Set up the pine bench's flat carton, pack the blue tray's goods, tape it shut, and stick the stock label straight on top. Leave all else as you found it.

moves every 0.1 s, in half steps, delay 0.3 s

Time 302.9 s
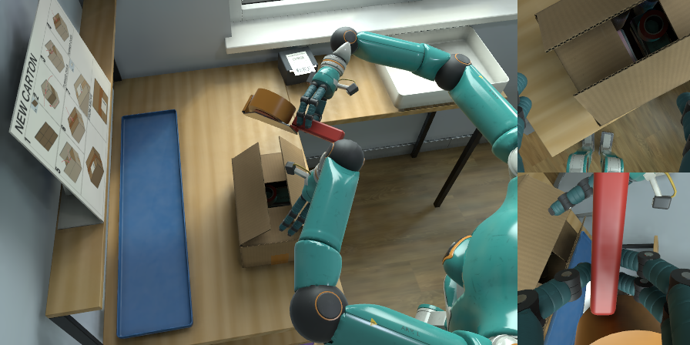C554 R524700431456539419471409472016t500483645i512517646m488515646e621697468 L519724389469594514542500591126t500575645i512426647m488426647e519674307

hold
hold
hold
R500498500
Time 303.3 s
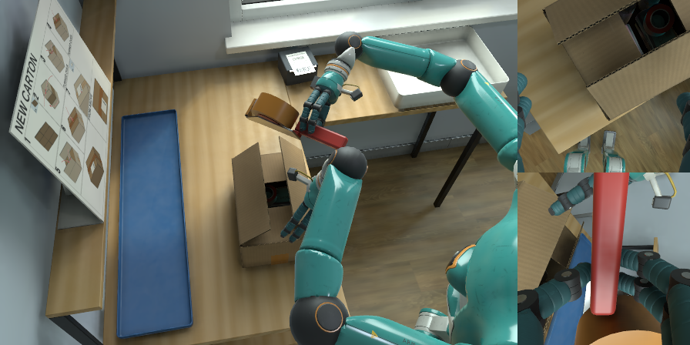C554 R525700427455539420471409472016t500483645i512517646m488515646e623697465 L520724385470594515543500590126t500575645i512426647m488426647e518674305

hold
hold
hold
R502496501 L500498500
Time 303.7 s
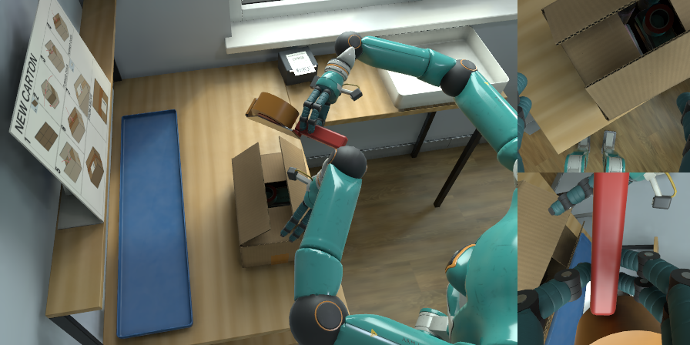C554 R525701428455539420471409472016t500483645i512517646m488515646e623697465 L520724386470594515543500590126t500575645i512426647m488426647e518674305

R502494501e499502502 L500496500e499504502
Re497510503 Le497510503
R500498500e496518505 Le495518502
R500498500e496518505 L500500500e495518502
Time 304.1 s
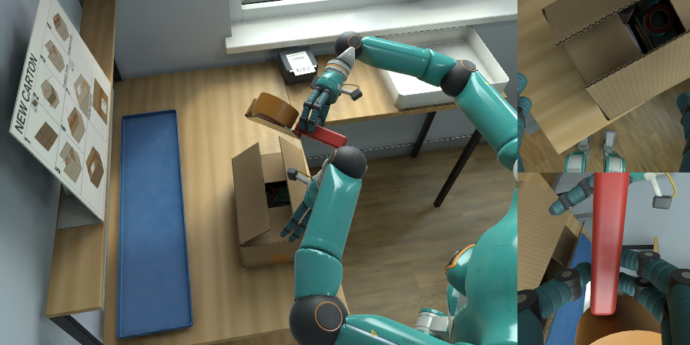C554 R525700428455539420471409472016t500483645i512517646m488515646e623697465 L520724386469594515543500590126t500575645i512426647m488426647e518674305

R501498498e496514505 L501500498e497516503
hold
hold
hold
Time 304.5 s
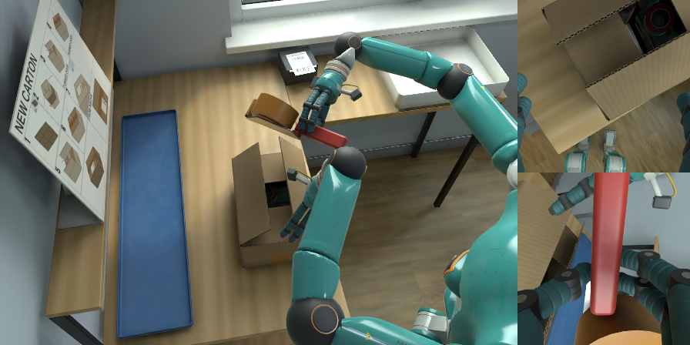C554 R525701428455539420471409472016t500483645i512517646m488515646e622701466 L520724386470594515543500590126t500575645i512426647m488426647e517678305

hold
hold
hold
Re494516499
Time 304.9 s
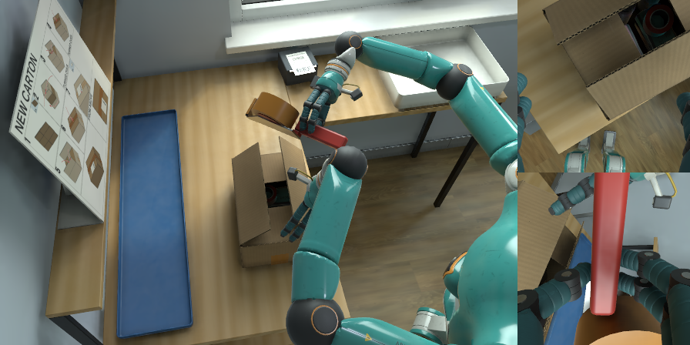C554 R525700428455539420471409472016t500483645i512517646m488515645e621701466 L520724386469594515543500590126t500575645i512426647m488426647e517678305

Re488532497
Re483540495
Re483540493
Re478542490
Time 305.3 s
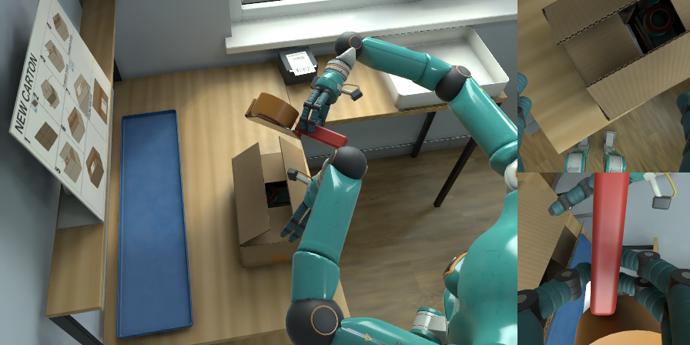C554 R525701428455539420471409472016t500483645i512517646m488515645e620705466 L520724386470594515543500590126t500575645i512426647m488426647e517679305

Re473542486
Re472542484
R500496500e469540480
Re467542477
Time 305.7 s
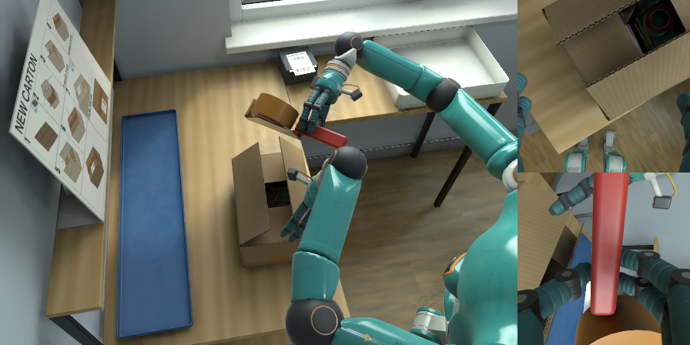C554 R525701428455539420471409472016t500483645i512517646m488515645e615714463 L520724386469594515543500590126t500575645i512426647m488426647e517679305

Re463536475
Re464534473
Re466528472
hold
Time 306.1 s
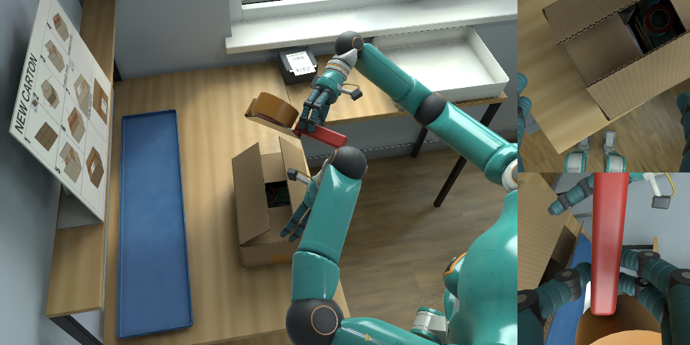C554 R525701428455539420470409472016t500483645i512517646m488515645e608723459 L520724386470594515543500590126t500575645i512426647m488426647e517679305

hold
hold
hold
R493486517491510500500 L501498492502488490500t500498500i500502500m500502500
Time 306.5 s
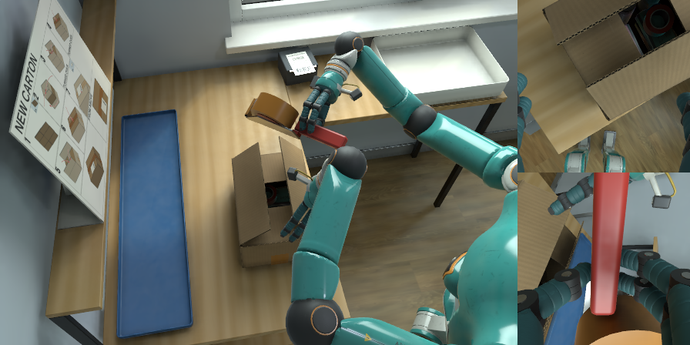C554 R525701428455539419470409473016t500483645i512517646m488515645e604726455 L520724386469594515543500590126t500575645i512426647m488426647e517678305

R486474533479520498500 L504494482505476483500t500490500i500510500m500510500
R484470541476524496500 L505492478507470479500t500488500i500512500m500511500
R484468541476524496500 L507494479505470478500t500489500i500511500m500510500
R483470539475524498500 L505494478505470478500t500492500i500511500m500510500
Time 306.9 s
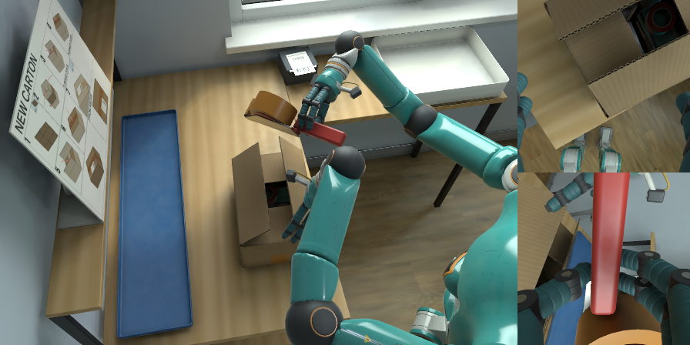C554 R523698431450533420467407482016t500483645i512517646m488515645e605726455 L520724384474596514534496594125t500572646i512430647m488430647e517679304

R483470539475524498500 L505492478505470478500t500494500i500511500m500510500
R483470539474524495500 L505492478505470478500t500495500i500511500m500510500
R483470539474524495500 L505494478505472478500t500494500i500504500m500509500
R483470539476524496500 L502494479507472479500t500493500i500504500m500503500
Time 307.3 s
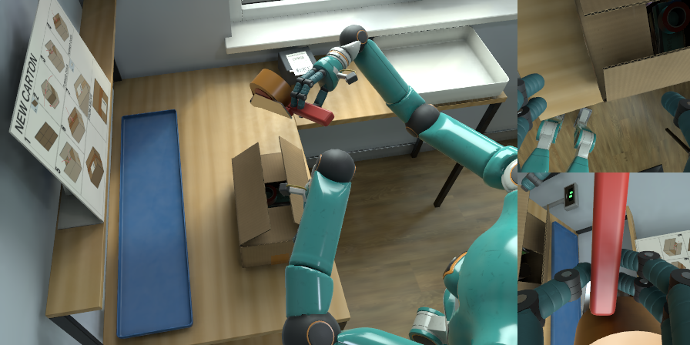C554 R519692439439522424463407504016t500483645i512517646m488515645e606727456 L522722380485598514514488598101t500560646i512443647m488442647e516680300

R484470537476524496500 L502494479507470479500i500500499m500499500
R482470536474524495500 L504496480505470478500i500507500m500505500
R481472533474522495500 L504496480504472480500t500501500i500502500m500502500
R479474532474522495500 L501496483506472481500t500499500i500503501m500501500
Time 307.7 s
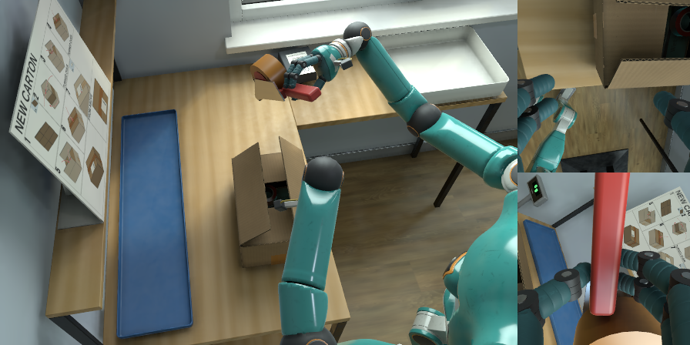C554 R515685449425509435461414532016t500483645i512517646m488515645e608727457 L523721375499599517486483598085t500552646i512450647m488450647e514682293

R478476530474522495500 L500498485507472479500t500486499i500509499m500508499
R477478527472520494500 L502500486507472479500t500497500i500499500m500500499
R475478526472520494500 L499500487508472482500t500494500i500503500m500505500
R474478526472520494500 L498500488507472483500t500505500i500494500m500496500
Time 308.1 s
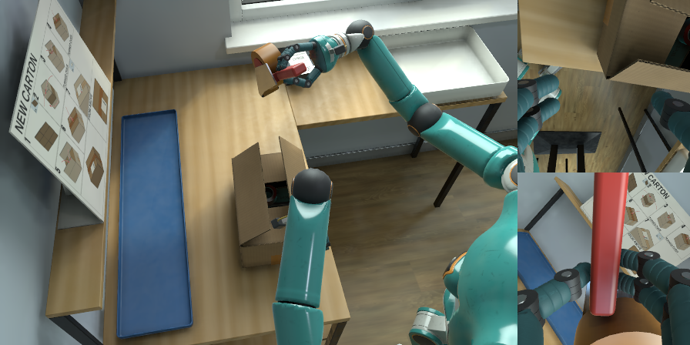C554 R510680457415500447465425556016t500483645i512517646m488515645e608727457 L524720371510597522463483592078t500549646i512455647m488453647e513684286

R474480524472518494500 L498502490506472481500e500504470
R474482524470516494500 L497502492508472482500
R473484521470516494500 L496502494507474483500
R475486522469516495500 L495502496507474483500t500501500
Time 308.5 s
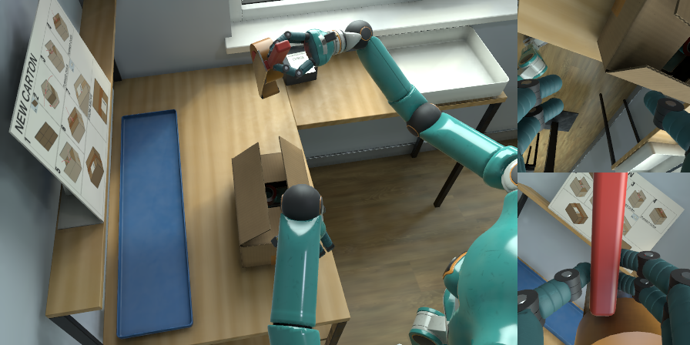C554 R504675463408494460471442576016t500483645i512517646m488515645e607726457 L524720369518594530442485580076t500547646i512454647m488454647e513686279

R477492523469516495500 L493504497507472483500
R479498524467516495500 L491504500507472483500
R481502522467514496500 L489504504507472483500
R484512526467512496500 L486506511508472486500
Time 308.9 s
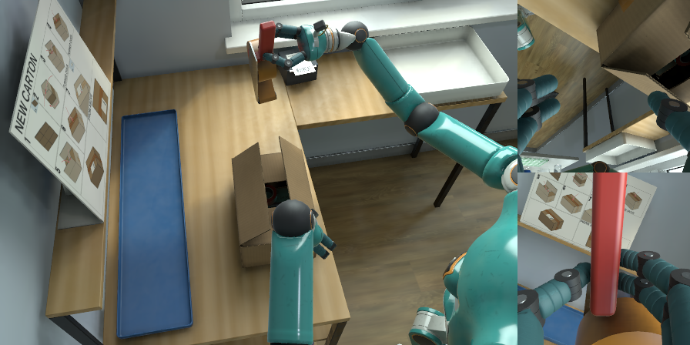C554 R498673468404491473478464591016t500483645i512517646m488515645e605726456 L523721368522589539425490566079t500549646i512452646m488452647e513688273

R488520528466510498500 L482506516507474488500
R495528526467508501500 L479506524506474487500
R500538526466506503500 L476506529505474489500
R502548529465504505500 L472508534506474492500
